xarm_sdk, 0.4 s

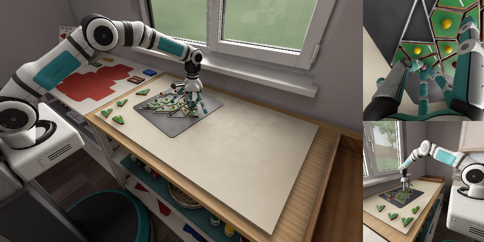R 685 -197 46, -14 -1 -99, 98 12 -14, 10, tips 0 -13 147, 102 -33 138, 8 10 146, -7 10 146, -103 -34 138. Base. Camera 50 -716 613, 56 53 -63, 64 -76 -7
arm.set_servo_cartesian([684.6, -196.9, 45.9, -172.0, -0.4, 97.0])
arm.set_gripper_position(53)
arm.move_thumb(0.0, -13.5, 146.7)
arm.move_index(101.8, -33.1, 138.3)
arm.move_middle(7.8, 10.1, 146.4)
arm.move_ring(-7.0, 10.5, 146.3)
arm.move_little(-102.7, -33.7, 137.8)
base.move(0.0, 0.0, 0.0)

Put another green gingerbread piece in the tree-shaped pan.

arm.set_servo_cartesian([684.6, -196.8, 45.0, -172.0, -0.4, 97.0])
arm.set_gripper_position(35)
arm.move_thumb(0.0, -12.0, 146.2)
arm.move_index(102.3, -32.9, 137.6)
arm.move_middle(6.8, 9.1, 145.8)
arm.move_ring(-6.5, 9.9, 146.8)
arm.move_little(-104.2, -34.2, 137.3)
base.move(0.0, -0.1, 0.0)
